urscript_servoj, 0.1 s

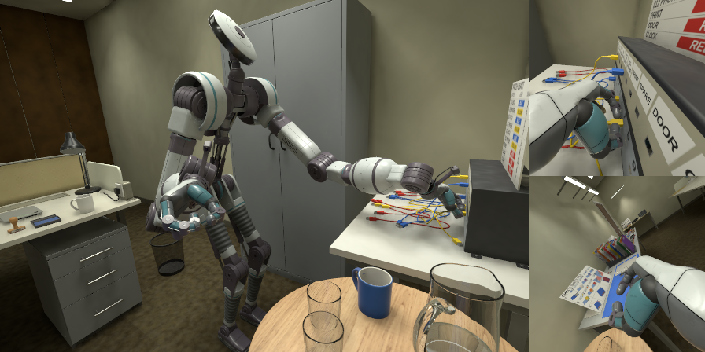R joints 8 19 31 133 -13 -63 111, 535 -617 1041, 93 -16 -34, -17 -99 1, 6, tips 24 39 133, 26 77 136, 9 54 93. L joints 65 3 -30 60 -29 -92 132, 942 194 839, 60 12 -79, 17 -98 -1, 0, tips 23 -44 132, 35 -71 135, 9 -56 78. Torso joints 492. Base. Camera 909 -915 1251, -58 77 -24, 81 59 -7
servoj([0.1353, 0.3256, 0.5483, 2.3184, -0.2208, -1.1056, 1.9359]) # right
rq_move(241) # right
set_thumb([0.024, 0.039, 0.133]) # right
set_index([0.026, 0.077, 0.136]) # right
set_middle([0.009, 0.054, 0.093]) # right
servoj([1.1266, 0.0542, -0.5203, 1.0549, -0.5046, -1.5985, 2.3103]) # left
rq_move(255) # left
set_thumb([0.023, -0.044, 0.132]) # left
set_index([0.035, -0.071, 0.135]) # left
set_middle([0.009, -0.056, 0.078]) # left
set_torso([0.492])
set_base([0.000, 0.000, 0.0000])

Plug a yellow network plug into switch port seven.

set_index([0.026, 0.076, 0.136]) # right
servoj([1.1264, 0.0540, -0.5198, 1.0557, -0.5043, -1.5973, 2.3086]) # left
set_thumb([0.022, -0.043, 0.132]) # left
set_index([0.027, -0.073, 0.136]) # left
set_base([0.000, 0.000, -0.0004])
